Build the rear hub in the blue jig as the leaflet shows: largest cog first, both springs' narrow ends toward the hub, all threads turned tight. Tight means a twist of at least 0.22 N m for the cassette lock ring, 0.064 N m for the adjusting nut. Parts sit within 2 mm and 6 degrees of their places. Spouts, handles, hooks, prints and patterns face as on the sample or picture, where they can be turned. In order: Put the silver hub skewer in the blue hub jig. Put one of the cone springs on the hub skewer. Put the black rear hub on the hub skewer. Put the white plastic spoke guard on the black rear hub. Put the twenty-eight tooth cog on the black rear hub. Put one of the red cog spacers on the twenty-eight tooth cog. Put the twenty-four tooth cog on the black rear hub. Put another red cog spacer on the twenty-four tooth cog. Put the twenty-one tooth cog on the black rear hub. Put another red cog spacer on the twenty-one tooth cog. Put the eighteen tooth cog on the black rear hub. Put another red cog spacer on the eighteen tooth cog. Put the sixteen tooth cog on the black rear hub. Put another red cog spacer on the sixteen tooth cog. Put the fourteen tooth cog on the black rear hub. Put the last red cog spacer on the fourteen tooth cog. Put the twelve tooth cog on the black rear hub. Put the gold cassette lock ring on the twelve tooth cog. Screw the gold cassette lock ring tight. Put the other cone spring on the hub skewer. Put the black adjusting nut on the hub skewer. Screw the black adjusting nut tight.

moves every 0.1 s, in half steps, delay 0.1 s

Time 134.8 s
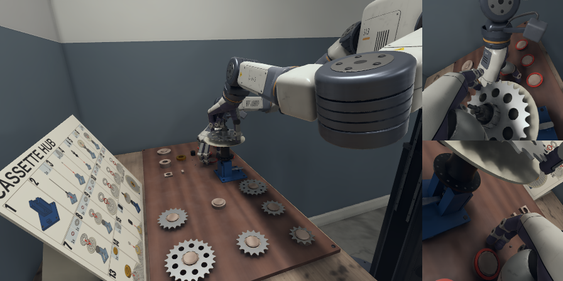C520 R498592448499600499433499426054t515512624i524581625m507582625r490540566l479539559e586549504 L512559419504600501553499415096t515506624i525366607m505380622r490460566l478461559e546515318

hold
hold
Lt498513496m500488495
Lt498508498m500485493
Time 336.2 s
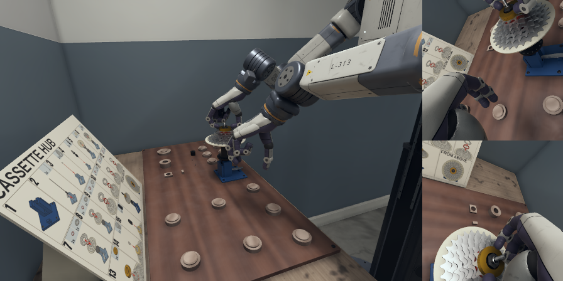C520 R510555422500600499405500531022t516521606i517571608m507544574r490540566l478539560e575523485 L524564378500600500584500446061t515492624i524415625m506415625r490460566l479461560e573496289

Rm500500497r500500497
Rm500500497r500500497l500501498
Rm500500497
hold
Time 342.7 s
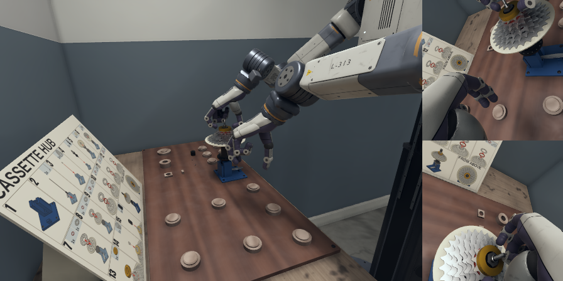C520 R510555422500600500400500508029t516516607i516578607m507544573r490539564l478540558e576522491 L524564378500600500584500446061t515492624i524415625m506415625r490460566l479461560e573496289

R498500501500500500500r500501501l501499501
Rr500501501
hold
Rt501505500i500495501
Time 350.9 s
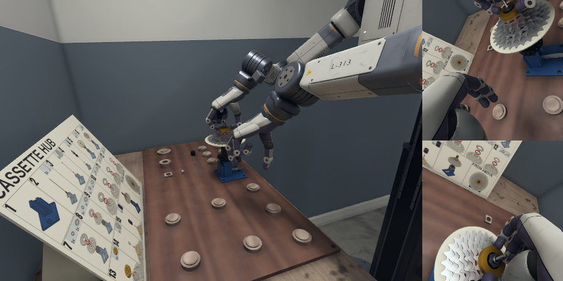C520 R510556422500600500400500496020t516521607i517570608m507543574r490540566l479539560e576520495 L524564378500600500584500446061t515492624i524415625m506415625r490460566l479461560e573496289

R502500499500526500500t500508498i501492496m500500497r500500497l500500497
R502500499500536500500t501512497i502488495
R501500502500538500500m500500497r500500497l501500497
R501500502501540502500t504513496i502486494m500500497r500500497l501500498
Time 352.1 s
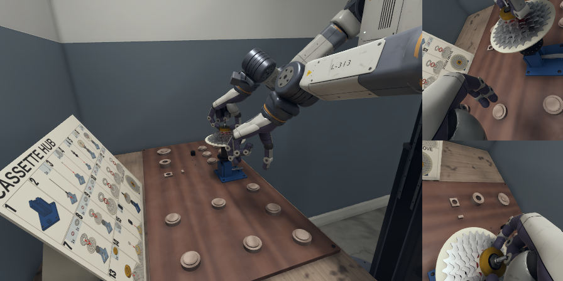C520 R510555421500600499417500556020t510522607i518570608m507543565r490540557l479540552e574525477 L524564378500600500584500446061t515492624i524415625m506415625r490460566l479461560e573496289

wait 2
R501502502t505507498i500493497
Rt499500500i500499500m500499501l500499500
Rt500498500i500502500
R501502502502500499500t499495500i500504500
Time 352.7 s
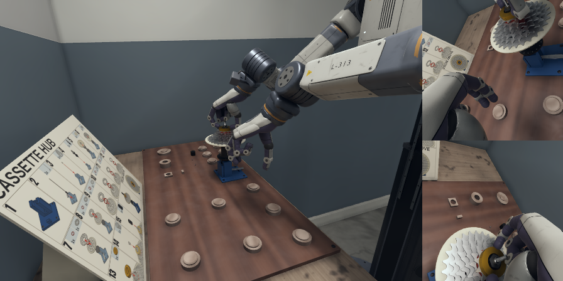C520 R510555421500600499418500557020t511522607i518570608m506544564r490541557l478541551e574525477 L524564378500600500584500446061t515492624i524415625m506415625r490460566l479461560e573496289

R500502500500480500500t499493501i499508500m500500503r500499502l500500502
R500500500500456500500t503496500i498507499m500500506r500499504l501498503
R498498501500430500500t504499500i498504499m500500506l501499505
R498498501500416500500t505501499i499500499m500500506r500500506l501499503e507476583
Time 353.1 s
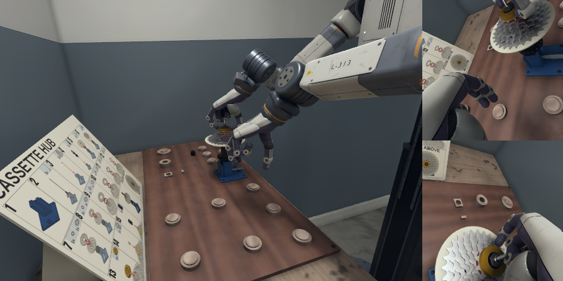C520 R510556421500600500411500546030t510516608i517577608m506543567r490540559l478540553e575525481 L524564378500600500584500446061t515492624i524415625m506415625r490460566l479461560e573496289

R498500501498420501500i500499500m500500504
R500500500498436501500l500500502
R500500500498462501500t501500500r500500502
Rm500500501r500500502l500500502
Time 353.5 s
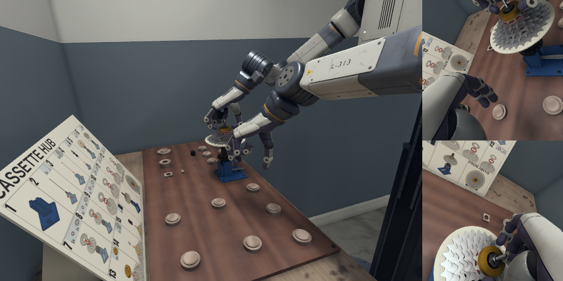C520 R510556422500600500400500495029t515517607i516578607m506543573r490540564l479539557e576520495 L524564378500600500584500446061t515492624i524415625m506415625r490460566l479461560e573496289

Rl500500502
hold
R500500500
Rt501505500i501495500
R499502498
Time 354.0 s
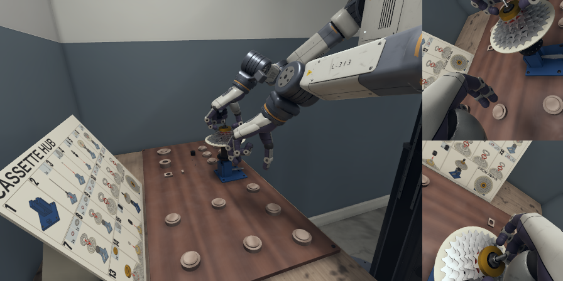C520 R510556422499600500401499489029t516517607i516578608m506543574r490540566l478539559e576520496 L524564378500600500584500446061t515492624i524415625m506415625r490460566l479461560e573496289

Ri501495500
Rt500498500i500495500
Ri500495500
Rt500505499i500494498m500500499r500500499l501500499
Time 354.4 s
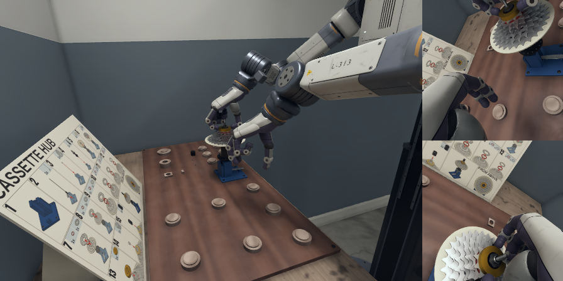C520 R510556421499600500401499489023t516519607i517572608m506543574r490540566l478539559e576520496 L524564378500600500584500446061t515492624i524415625m506415625r490460566l479461560e573496289

R502500499502508499500t501514496i502489495m500500497r500500497l501500497
R502500499502520499500t501516496i502489495
R502500499500532500500t501509498i501494498m500500497r500500497l501500497
R500500500500538500500t502509498i501492497m500500497r500500497l501501498
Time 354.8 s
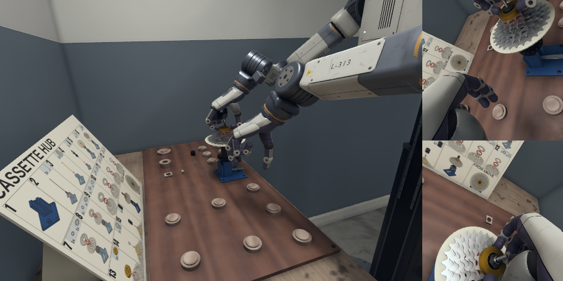C520 R510556421500600500400500497021t514521607i517570607m506543571r490540563l479539557e576521494 L524564378500600500584500446061t515492624i524415625m506415625r490460566l479461560e573496289

R500500500500540500500t504511497i501490496m500500497r500500497l501501498
R500500500500540500500t504513496i501489495m500500497r500500497l500500498e493508467
R502500499500540500500t505514495i502488495m500500497r500500497l500500498
R500502497500538500500t505516494i502486494m500500497l500500498
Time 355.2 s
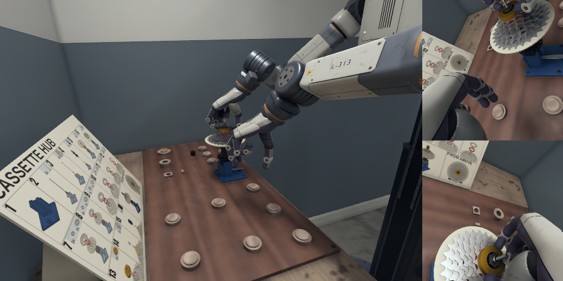C520 R510556422500600500403500524020t513522607i517569607m507543568r491540560l479540554e575523488 L524564378500600500584500446061t515492624i524415625m506415625r490460566l479461560e573496289

R500500497500530500500t506517494m500500497r500501498l500501498
Ri502485494
Rt508516494m500501498r499501498
hold
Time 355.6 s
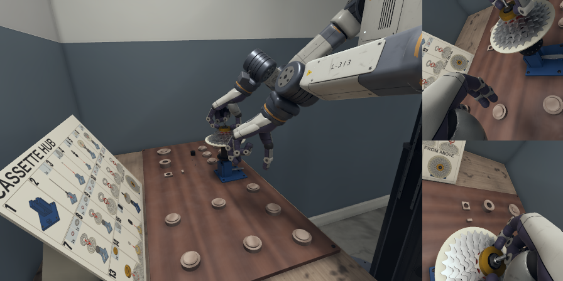C520 R510556421500600500408500539019t511523607i517570607m507544564r490541557l479541552e575524483 L524564378500600500584500446061t515492624i524415625m506415625r490460566l479461560e573496289

Rr499501499l500501499
Rt506513496i502489495
Rt502504499i500496499
Rt500499500i500501500r500499500l500499501
Rt499496500i499503500
R500502500t499494500i499505500
Rt501493500i499507500m500499505r500500502l500500502
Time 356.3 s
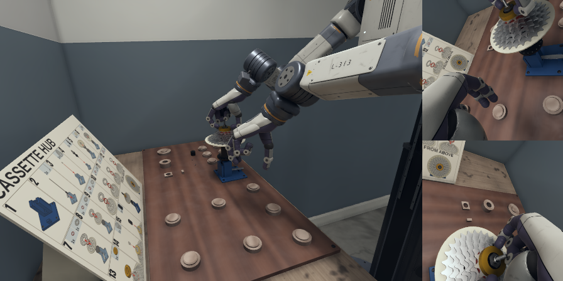C520 R510556421500600500408500539023t511520607i517572607m507544563r490540557l478541552e575524483 L524564378500600500584500446061t515492624i524415625m506415625r490460566l479461560e573496289

Rt503497500m500500506r500501505l501499505
Rt504499500m500500506r500500505
Ri500500501m500500506r500500503l500499502
Rt502500500r500500502l500500502
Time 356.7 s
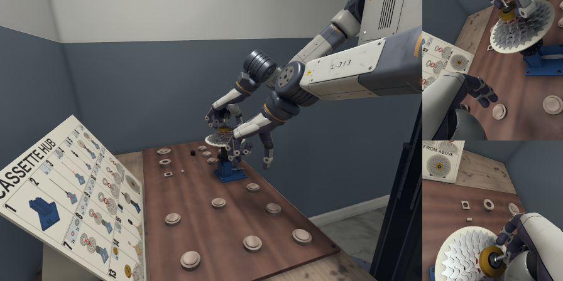C520 R510556421500600500408500540030t514516607i516578607m507544570r490540562l479540556e575524483 L524564378500600500584500446061t515492624i524415625m506415625r490460566l479461560e573496289

Rm500500503r500500502
Rm500500502r500500502
Rr500500502l501500502
Rr500500502
R500500500500492500500r500500502
R500500500500476500500
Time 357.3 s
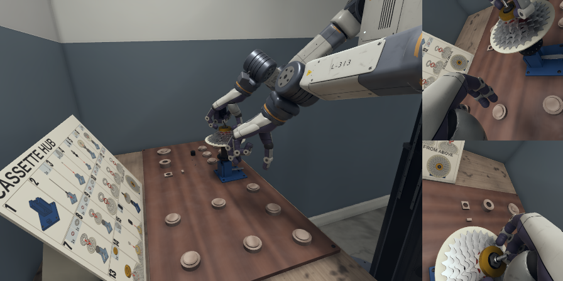C520 R510556421500600500408500540029t515516607i516577608m506543574r490540565l479539559e575524483 L524564378500600500584500446061t515492624i524415625m506415625r490460566l479461560e573496289

R500500500500456500500
R498500501500440500500e505480559
R498500501500436500500
R498500501500444500500
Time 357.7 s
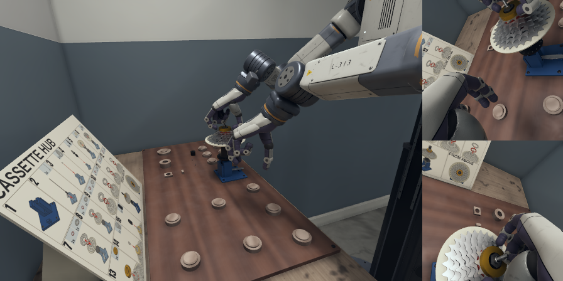C520 R510556421500600500401500514029t515516607i516577608m506543574r490540566l479540559e575522490 L524564378500600500584500446061t515492624i524415625m506415625r490460566l479461560e573496289

R502500499500462500500
R500500500500482500500
hold
hold
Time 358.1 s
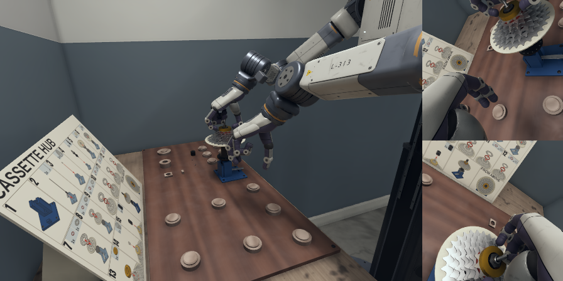C520 R510556421500600501401500485029t515516607i516577608m506543574r490540566l479540559e576519497 L524564378500600500584500446061t515492624i524415625m506415625r490460566l479461560e573496289

hold
Rt501504500i500495500
Rt501505500
Ri501495500
Ri501495500
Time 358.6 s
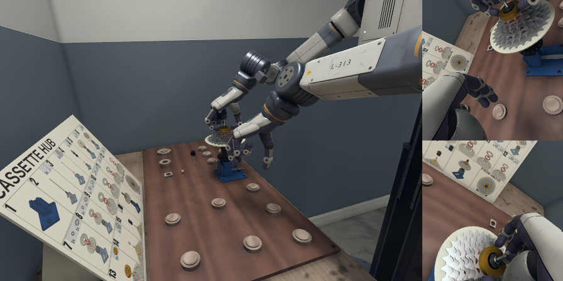C520 R510556421500600500401500485025t516519607i516573608m506543574r490540566l479540559e576519497 L524564378500600500584500446061t515492624i524415625m506415625r490460566l479461560e573496289

Rt500498500i500497500
Rt500508497i501491496m500500498r500500499l500500499
Rt502518494i503483492m500500497r500500497l500500497
Rt503526490i505478487m500500497
Rt503525491m500500497r500500497
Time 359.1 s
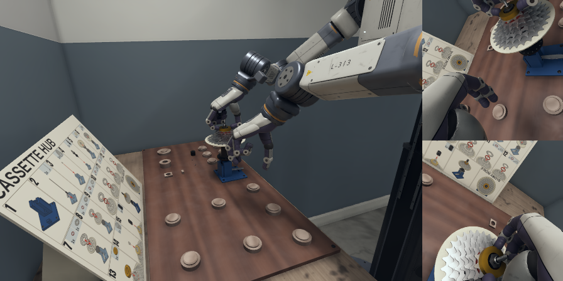C520 R510556421500600500401500485021t516520606i517570607m507544572r490540564l479540557e576519497 L524564378500600500584500446061t515492624i524415625m506415625r490460566l479461560e573496289

R500500500500510500500t503526490i505476487m500500497r500500497l501501498
R500502500500520500500m500500497l501501498
R500502500498528501500m500500497r500500497l501501498
R501504502500534500500t505526489m500500497l500500498
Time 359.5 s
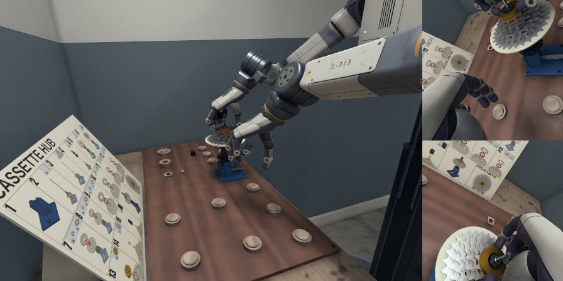C520 R510556421500600500400500493021t514521607i517570608m507544569r490540561l479540555e576520495 L524564378500600500584500446061t515492624i524415625m506415625r490460566l479461560e573496289

R500504503500538500500m500500497r500501497l500500498
R500504503500542500500e495510465
R500504500500542500500m500500497r500501498l500501498
R502502499501538502500
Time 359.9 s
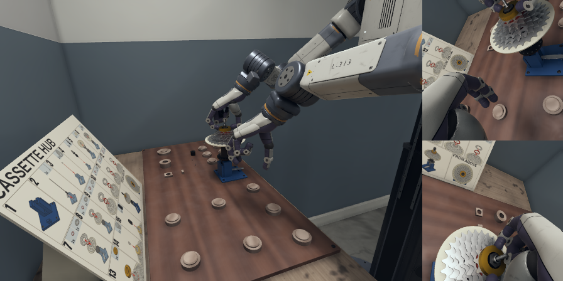C520 R510556422500600499402500519020t511522606i517569608m507544565r490541558l479541553e576523489 L524564378500600500584500446061t515492624i524415625m506415625r490460566l479461560e573496289

R502502499501526502500
Rt512525489m500501499r499501499
hold
hold
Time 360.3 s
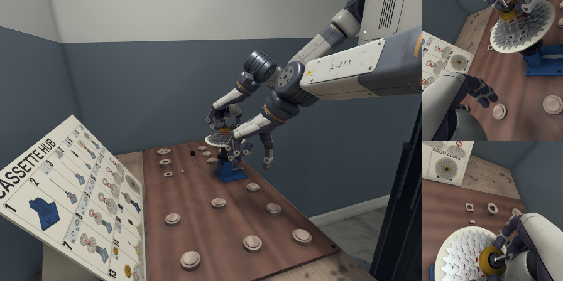C520 R510556422499600500405499532019t508523606i518569608m507544563r490542557l478542551e575524485 L524564378500600500584500446061t515492624i524415625m506415625r490460566l479461560e573496289

R500502500499518498500
R499502498499532498500t514525489r500501499
R500504497502526499500
hold
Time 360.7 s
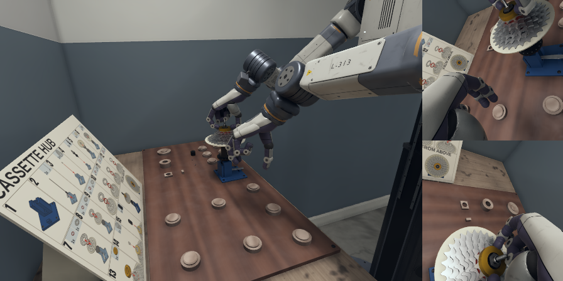C520 R510556422500600499410500543019t509523607i518569608m507545563r490542556l478542551e575524482 L524564378500600500584500446061t515492624i524415625m506415625r490460566l479461560e573496289

hold
R502504499500504500500t511520493i502482491
Rt504507499i500493498
Rt500499500i500501500
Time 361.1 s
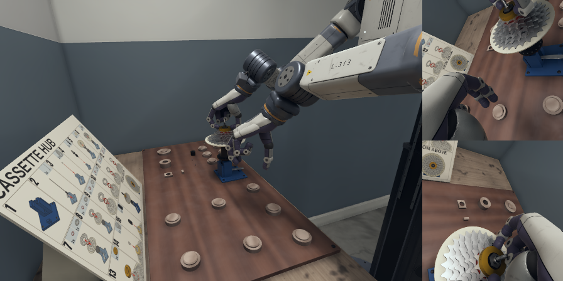C520 R510556422500600500411500545019t509523607i518569608m507545563r490543556l478542551e575525481 L524564378500600500584500446061t515492624i524415625m506415625r490460566l479461560e573496289

R502502499t500496500i500503500
R500492500t498495500i499505500
R500480500t499496500
R500462500t500499500m500500501r500500501
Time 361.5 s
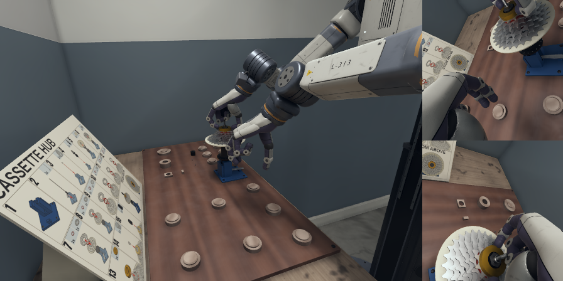C520 R510555421500600500411500546025t508519607i518573608m507545563r490543556l478542551e575525480 L524564378500600500584500446061t515492624i524415625m506415625r490460566l479461560e573496289

R500452500t505500500m500499505r500497503l500498504e483482501
R500454500t506500500i499501500m500500506r500498506l500499503
R500464500t506500500m500500506r500499504l501498506
R500480500t504500500m500500506r500500503l501499504
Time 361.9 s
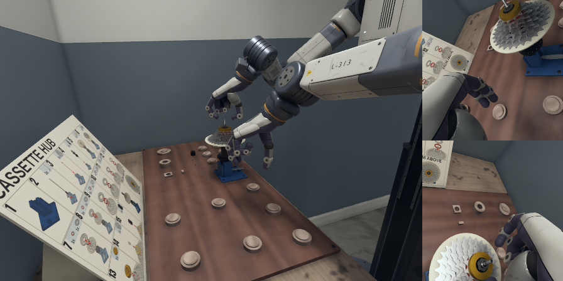C520 R510547422500600500411500546026t512518607i517575608m507544568r490540560l478540554e572522480 L524564378500600500584500446061t515492624i524415625m506415625r490460566l479461560e573496289

Rt503500500m500499505r500500502l501499504
Rr500500502
Rr500500502
Rm500500501r500500502l500500501
R496500511500498500500t502511500i501490500r500500502
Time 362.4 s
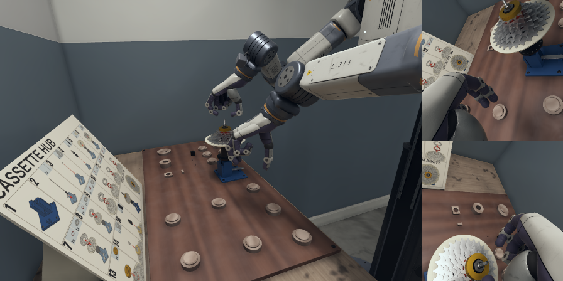C520 R510545421500600500411500546026t516518607i516575608m506543574r490540564l479539559e571521480 L524564378500600500584500446061t515492624i524415625m506415625r490460566l479461560e573496289

R490502529503494500500t501506498i501494498m500500499r500500501l500500499
R484506555506486501500t500503500i500496500m499500500r500500501l501500500
R479512580506480501500t500503500i500498500
R474518597508476501500t500507498i502488496m500500498r500500499l500501499e524486592
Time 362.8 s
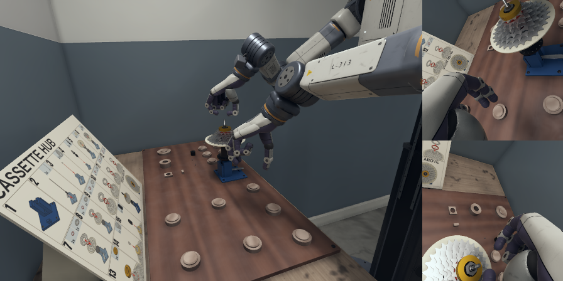C520 R509545427500600502409499542016t517525606i517569607m506543573r490540565l479539559e572521485 L524564378500600500584500446061t515492624i524415625m506415625r490460566l479461560e573496289

R474528603508474501500t500501500i500496500m500500501r500500501l500500501e531482594
R472536601508472501500t501501500i500500501l500500501e537482589
R474542600508474501500t501507498i501495499m500501500r500500499l500500499e541486580
R474548597510474502500t501501501i500501501m500501500r500500501l501500500e540486570
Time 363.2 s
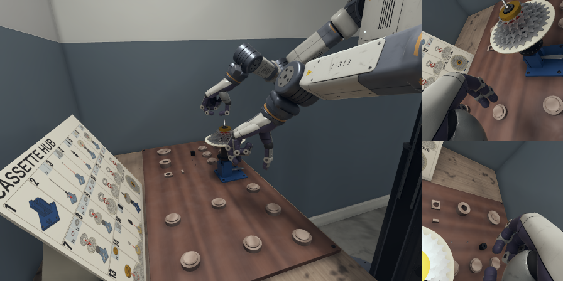C520 R503550447499600507403497525011t517528606i518564607m506543574r490540566l479539560e578517503 L524563378500600500584500446061t515492624i524415625m506415625r490460566l479461560e573496289

R474552594508474501500t500499501r500500501
R474558594508472501500m500500501r500500501l500500501
R476562593508474501500
R478564589510474502500
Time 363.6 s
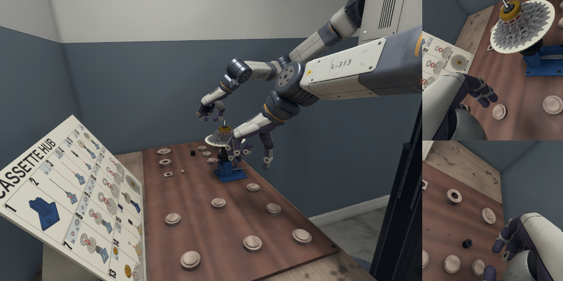C520 R498561466496599513400495506010t518529606i518564608m506544574r490540566l479539560e586515515 L524564378500600500584500446061t515492624i524415625m506415625r490460566l479461560e573496289

R476564587510474502500
R478566586508474501500
R476566587507474502500e508486519
R478566586507476502500e500486513
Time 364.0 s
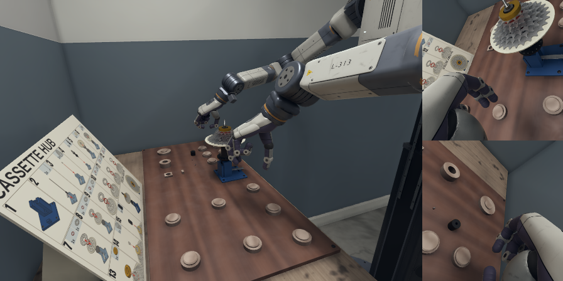C520 R493574485493598519401495487010t518529607i518565608m506544574r490540566l478539560e591513521 L524564378500600500584500446061t515492624i524415625m506415625r490460566l479461560e573496289

R479566580507476502500
R481564565507482502500
R489556540504488502500
R496540514
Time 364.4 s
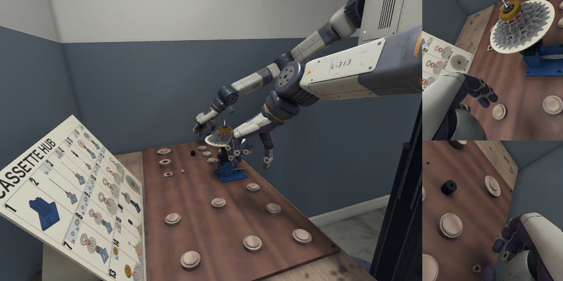C520 R489587501489597522404496472010t518529607i518565608m506544574r490540566l478539560e590511522 L524564378500600500584500446061t515492624i524415625m506415625r490460566l479461560e573496289

R500518503
R500504500501500502500
hold
hold
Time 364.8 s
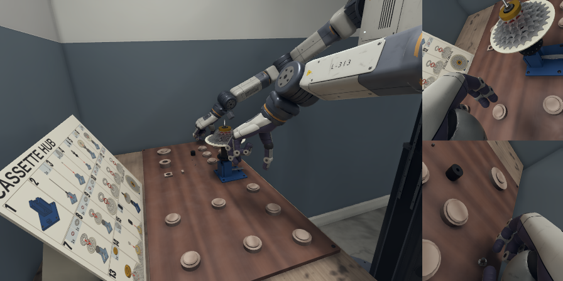C520 R488592503488597523405495469010t518529607i518565608m506544574r490540566l478539560e589512520 L524564378500600500584500446061t515492624i524415625m506415625r490460566l479461560e573496289

R499510498
R499522498
R499526498
R499522498
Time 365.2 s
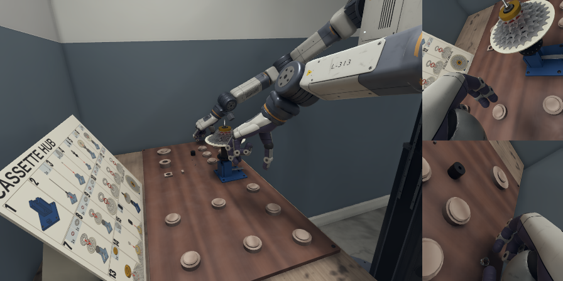C520 R488594503488596523405495469010t518529607i518565608m506544574r490540566l478539560e589513519 L524564378500600500584500446061t515492624i524415625m506415625r490460566l479461560e573496289

R500514500
hold
hold
Rt500505500i500495500
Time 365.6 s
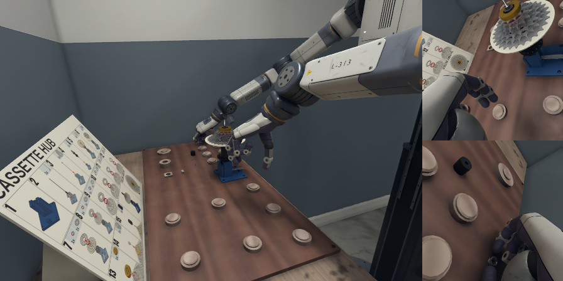C520 R488597503488596523405495469010t517529606i518565608m506544574r490540566l478539560e588514518 L524564378500600500584500446061t515492624i524415625m506415625r490460566l479461560e573496289

hold
Ri500495500
Ri501495500
Rt500501500i501495500
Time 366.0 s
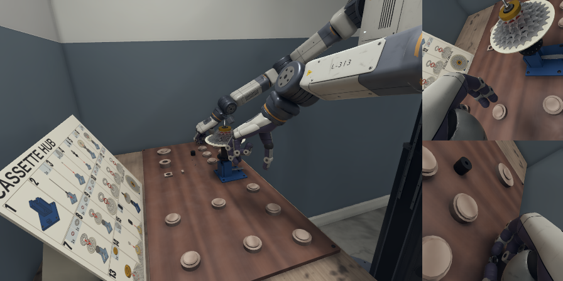C520 R488597503488596523405495469003t517533606i518560608m506544574r490540566l478539560e588514518 L524564378500600500584500446061t515492624i524415625m506415625r490460566l479461560e573496289

Rt500502500i501495500
Rt500499499i500500499m500500499r500500499l501500499
Rr500500498
Rm500500498l500500498
